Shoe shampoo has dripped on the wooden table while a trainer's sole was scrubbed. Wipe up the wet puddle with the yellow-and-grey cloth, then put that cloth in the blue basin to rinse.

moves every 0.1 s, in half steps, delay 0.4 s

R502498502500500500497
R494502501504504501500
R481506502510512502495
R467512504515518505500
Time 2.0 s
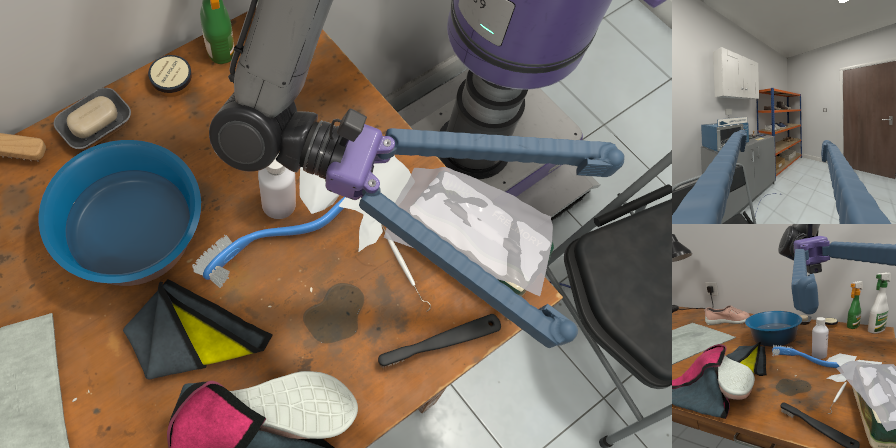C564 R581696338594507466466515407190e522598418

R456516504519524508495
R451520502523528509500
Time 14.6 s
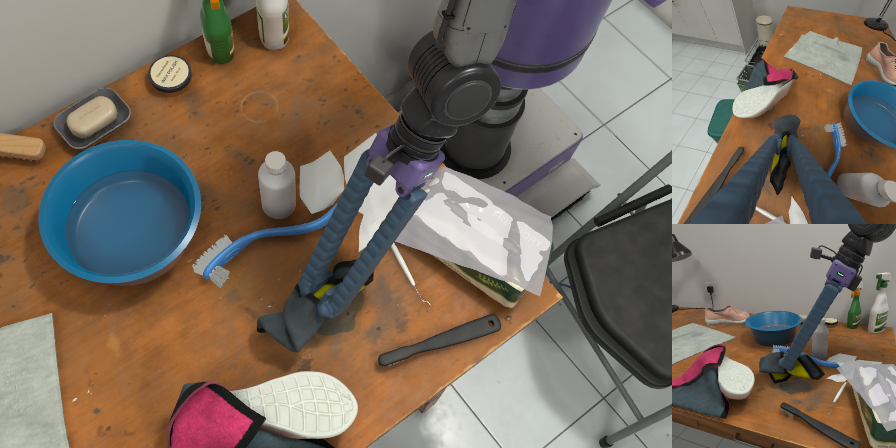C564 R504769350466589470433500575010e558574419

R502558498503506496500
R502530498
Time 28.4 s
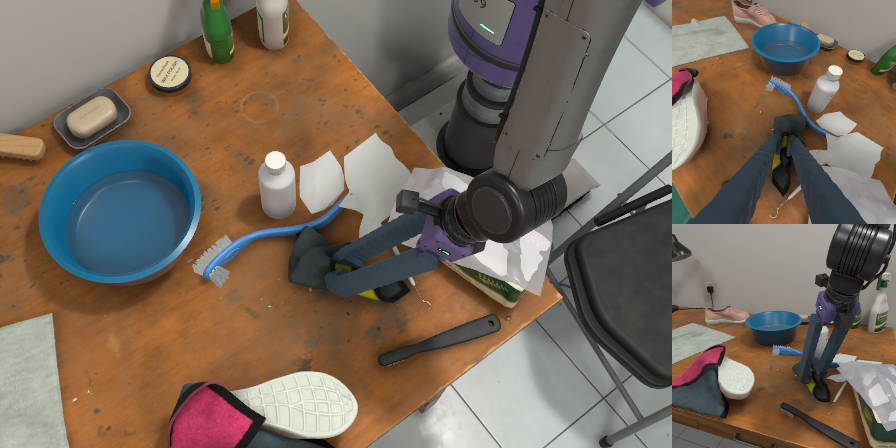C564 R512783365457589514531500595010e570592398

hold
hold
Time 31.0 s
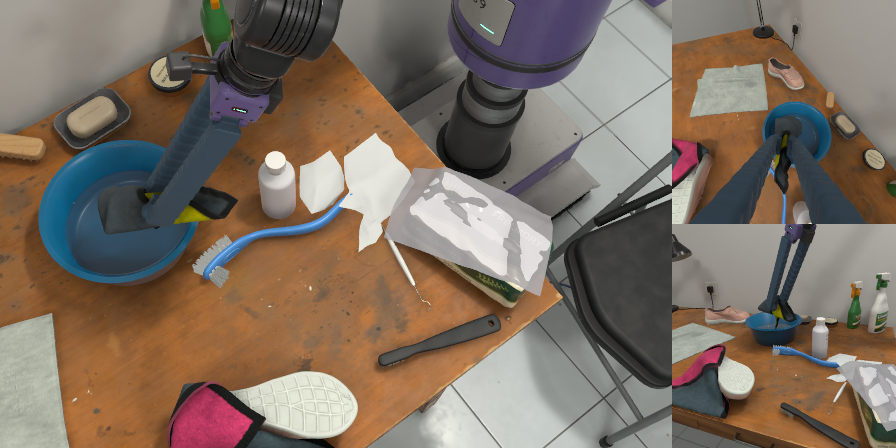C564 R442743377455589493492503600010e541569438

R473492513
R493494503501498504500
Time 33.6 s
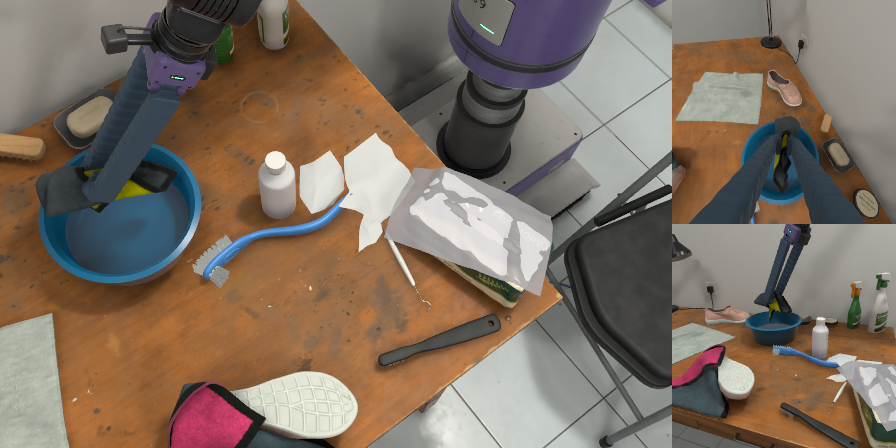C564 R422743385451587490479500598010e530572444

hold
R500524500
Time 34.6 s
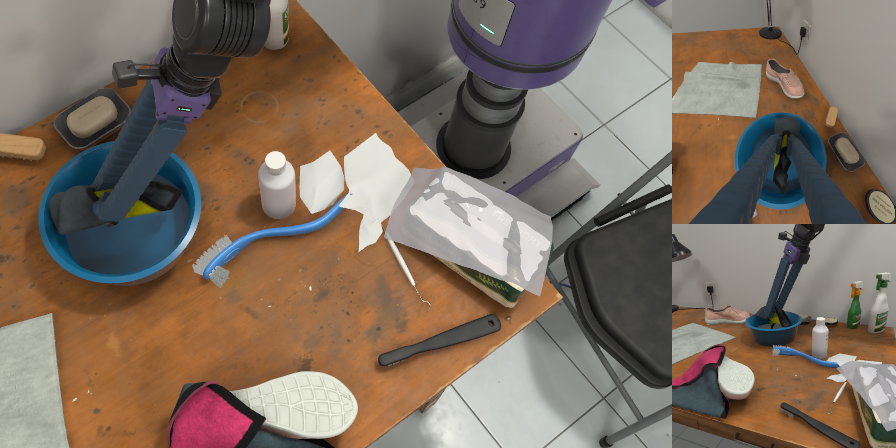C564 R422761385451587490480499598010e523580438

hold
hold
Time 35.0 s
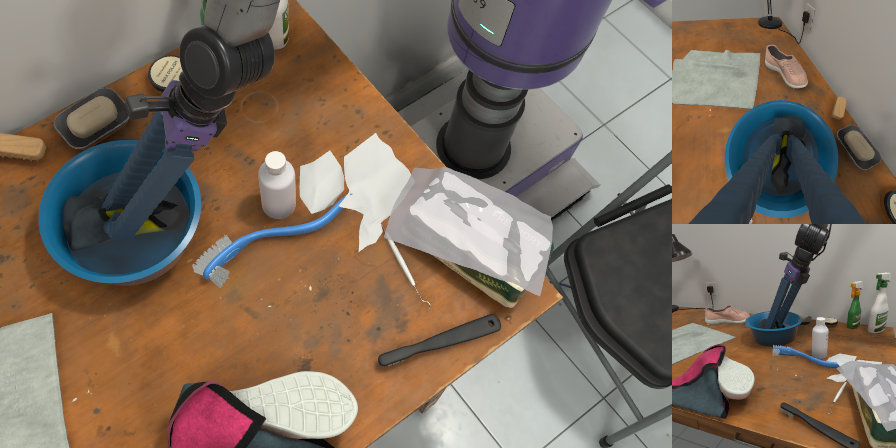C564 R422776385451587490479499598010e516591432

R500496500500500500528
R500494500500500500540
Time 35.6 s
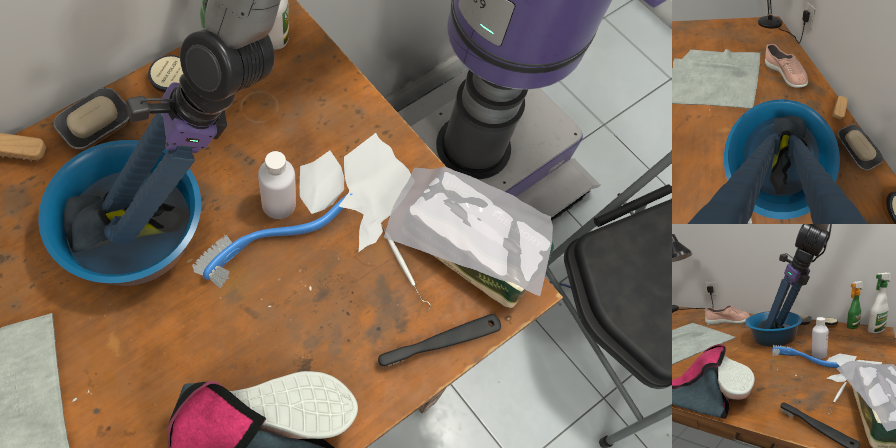C564 R422777385451587490480500598029e515591432

R511432504
R519418508500500500503
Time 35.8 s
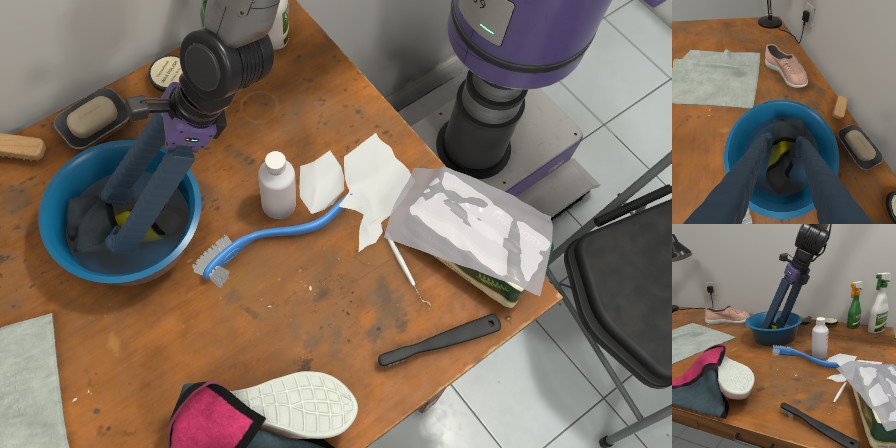C564 R422776385451587490480500598064e516591432

R529414508
R537416509502500500503
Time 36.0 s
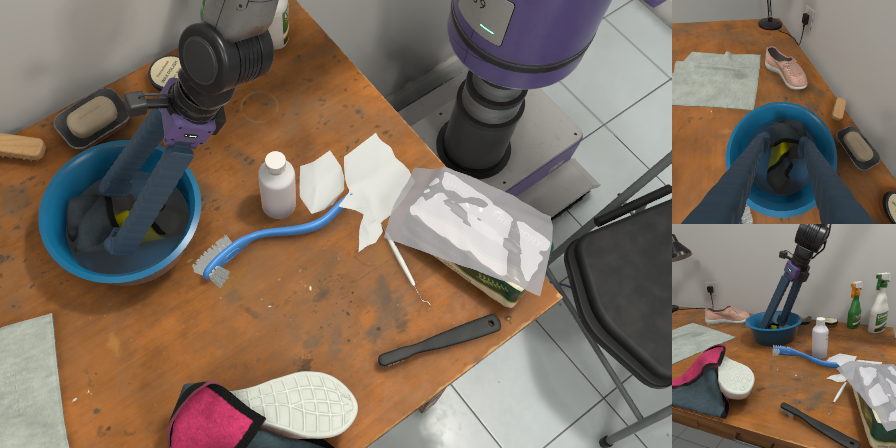C564 R422773385451587490480500598080e517590433

R541418510
R539422510
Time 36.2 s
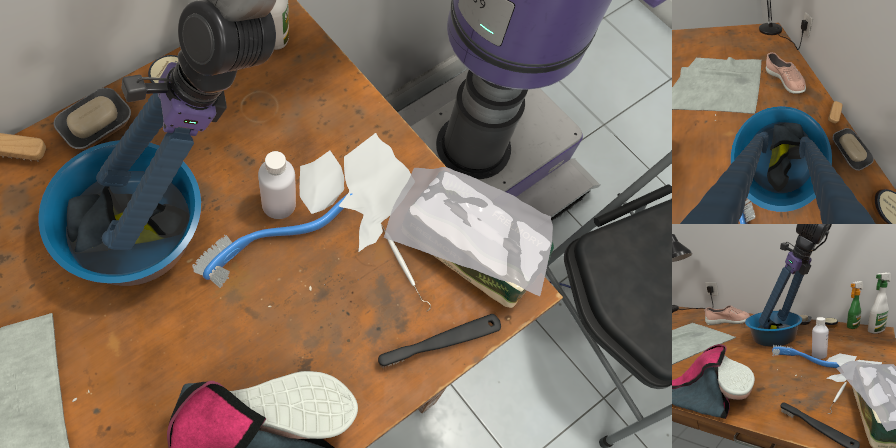C564 R423765385451587489479501598085e520585436

R531438508
R523458507
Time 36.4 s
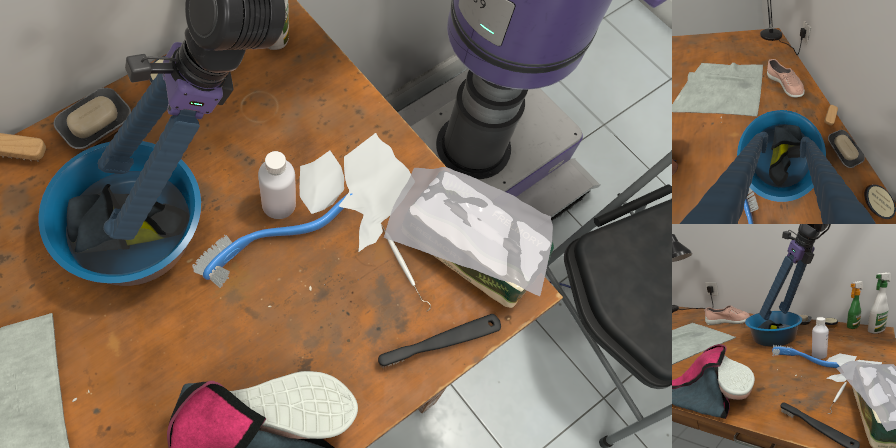C564 R426756386451586489479500598088e525578439

R511478504
R504492503500500498503
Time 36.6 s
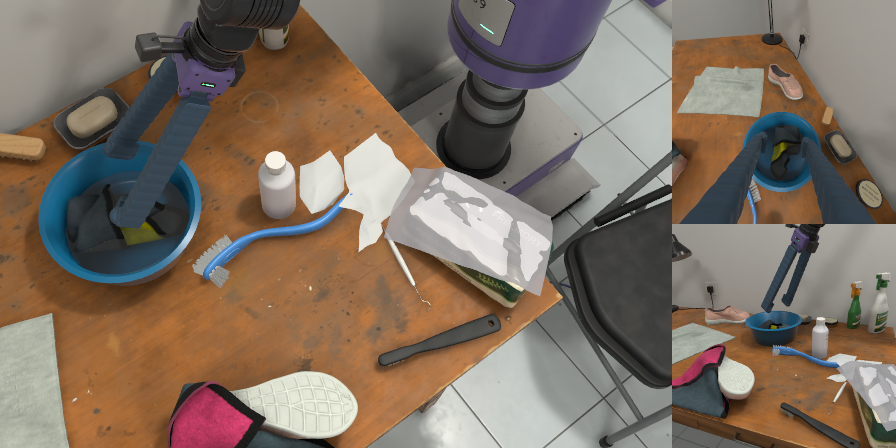C564 R430747386450586489479500598088e531572443

hold
hold
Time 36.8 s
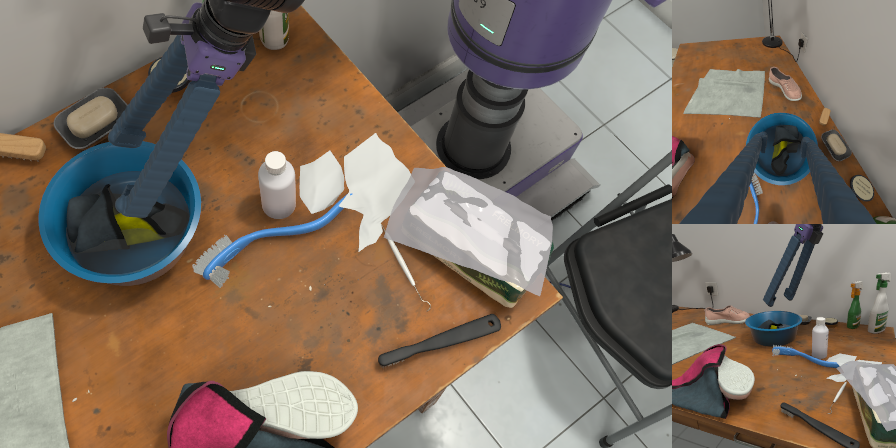C564 R433741387450586489479500598088e536567446

hold
hold
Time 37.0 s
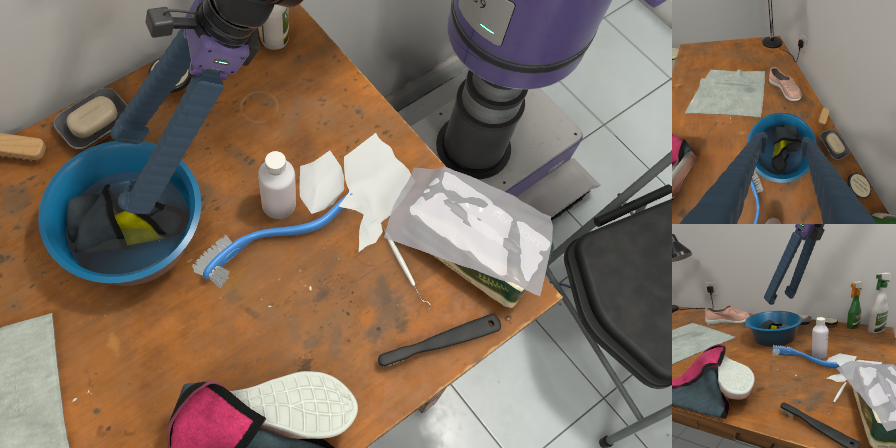C564 R434739387450586490479500598088e538565447

hold
hold
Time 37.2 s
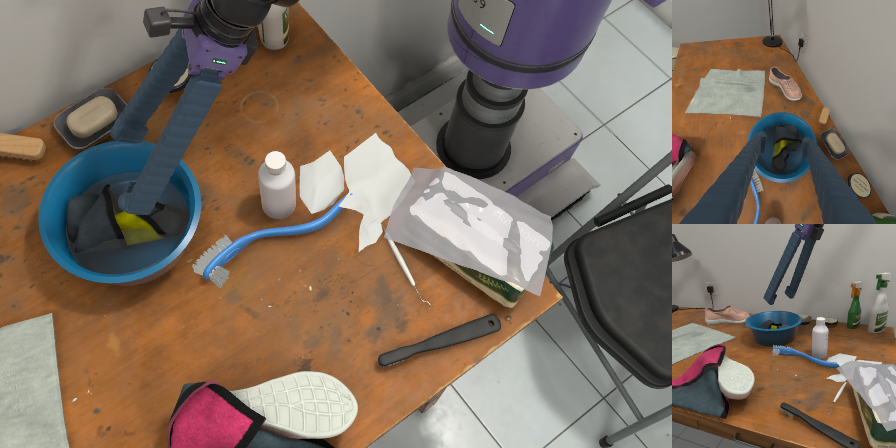C564 R434740387451587490479500598091e538565447

hold
hold
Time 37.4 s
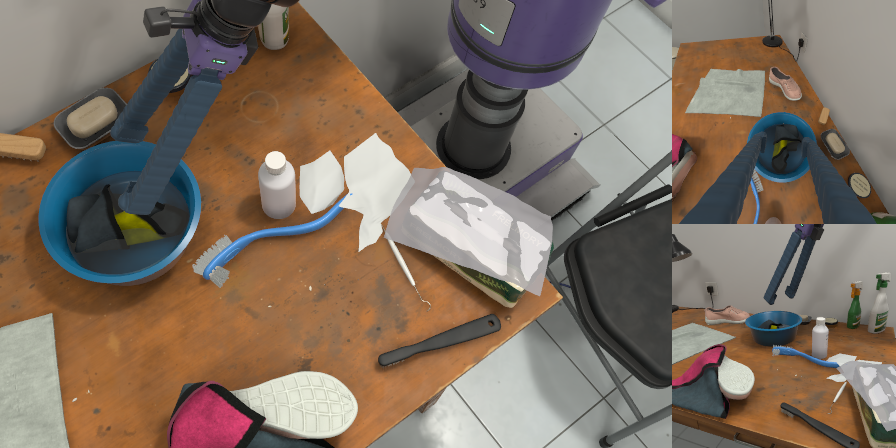C564 R434740387451587490479500598091e538565447

hold
hold
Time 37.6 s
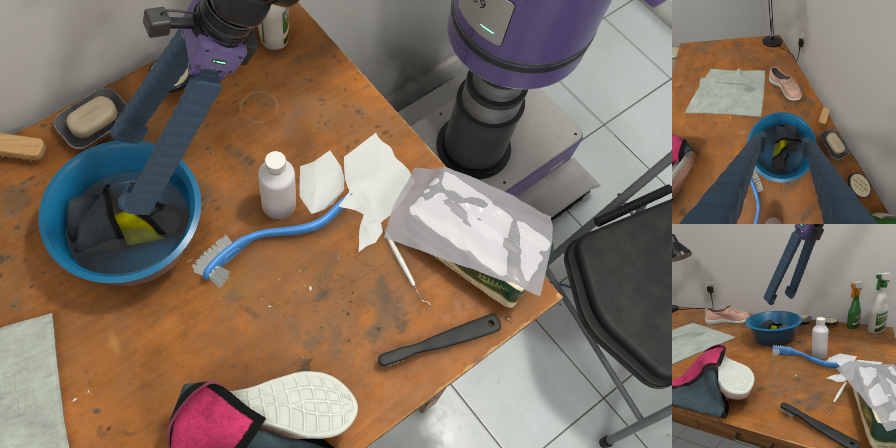C564 R434740387451587490479500598091e538565447

hold
hold
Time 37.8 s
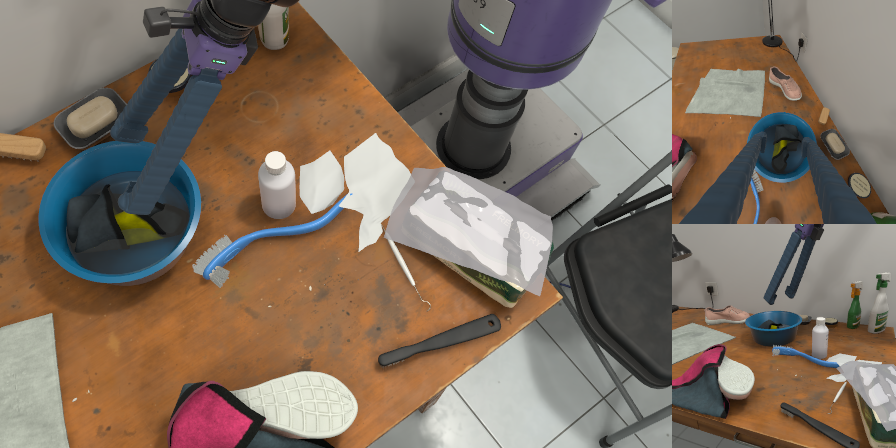C564 R434740387451587490479500598091e538565447

hold
hold
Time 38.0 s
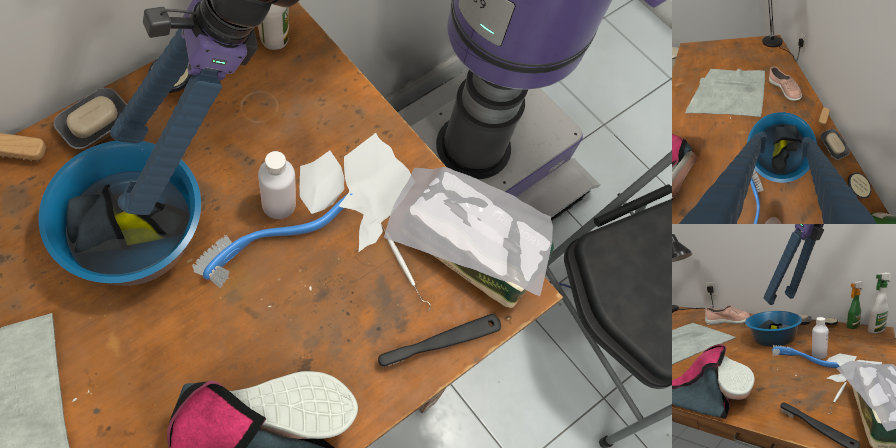C564 R434740387451587490479500598091e538565447

hold
hold
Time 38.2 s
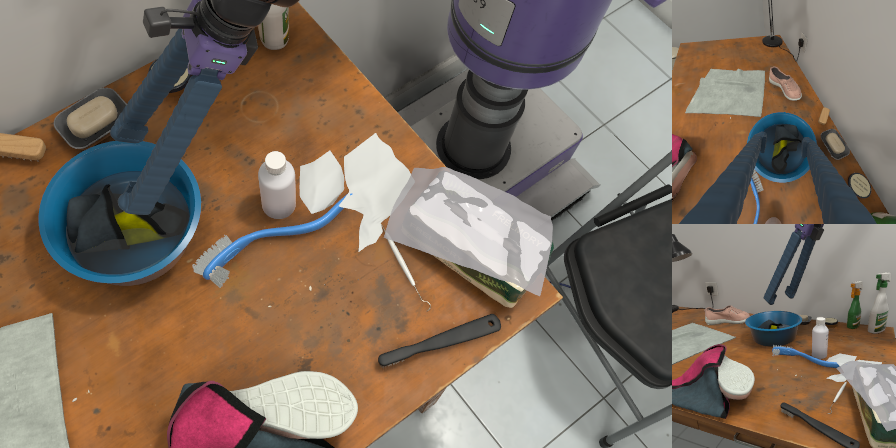C564 R434740387451587490479500598091e538565447

hold
hold
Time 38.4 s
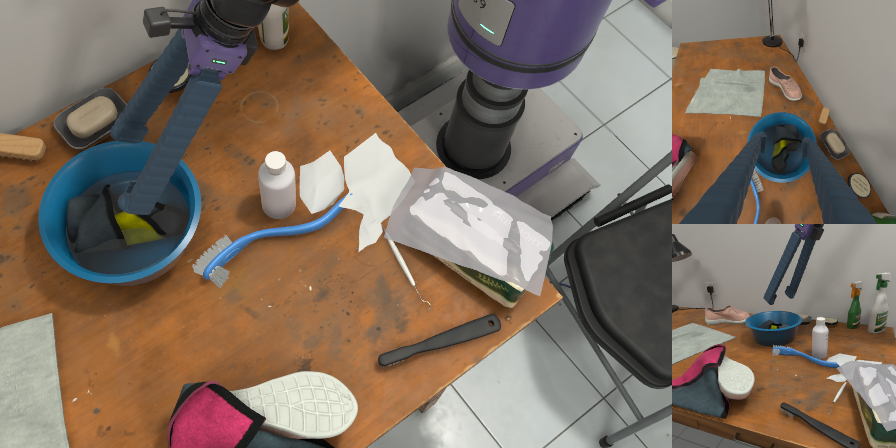C564 R434740387451587490479500598091e538565447

hold
hold
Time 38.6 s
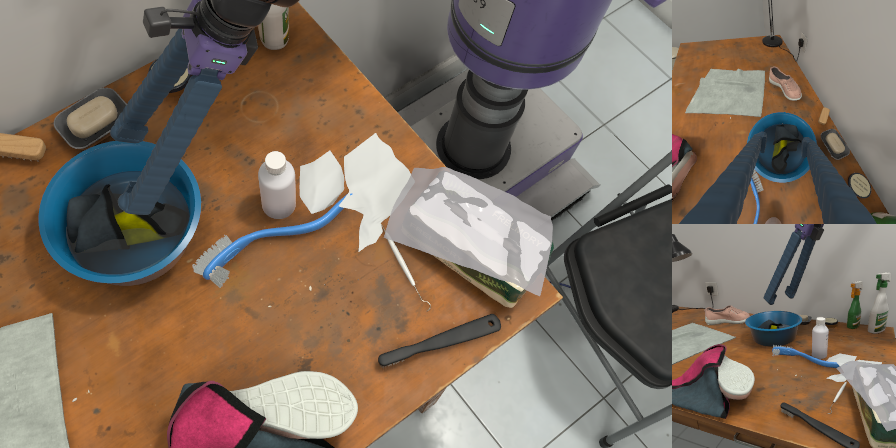C564 R434740387451587490479500598091e538565447

done
